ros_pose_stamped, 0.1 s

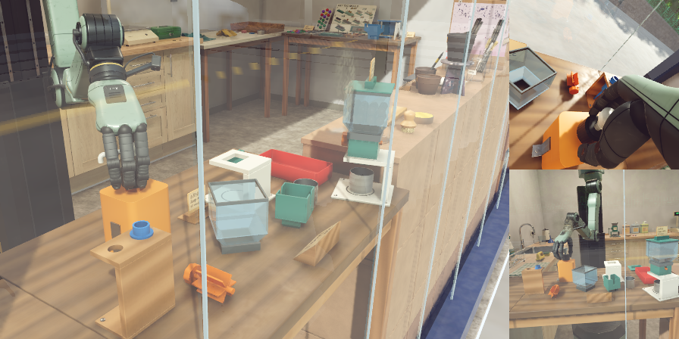R 485 -298 152, 0 1 -100, 70 -71 -1, 52, tips 20 21 149, 27 91 150, 5 92 150, -16 92 146. Camera 1003 -984 490, -35 86 -37, 92 38 1
pose: {position: {x: 0.4850, y: -0.2976, z: 0.1524}, orientation: {x: -0.925, y: -0.380, z: -0.004, w: 0.005}}
gripper: {position: 0.0515}
thumb: {thumb_x: 0.0196, thumb_y: 0.0209, thumb_z: 0.1486}
index: {index_x: 0.0275, index_y: 0.0913, index_z: 0.1504}
middle: {middle_x: 0.0046, middle_y: 0.0918, middle_z: 0.1502}
ring: {ring_x: -0.0160, ring_y: 0.0917, ring_z: 0.1457}

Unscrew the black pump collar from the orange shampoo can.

pose: {position: {x: 0.4853, y: -0.2983, z: 0.1521}, orientation: {x: -0.972, y: -0.235, z: 0.000, w: 0.001}}
thumb: {thumb_x: 0.0194, thumb_y: 0.0206, thumb_z: 0.1486}
index: {index_x: 0.0275, index_y: 0.0914, index_z: 0.1504}
middle: {middle_x: 0.0046, middle_y: 0.0916, middle_z: 0.1502}
ring: {ring_x: -0.0159, ring_y: 0.0915, ring_z: 0.1456}
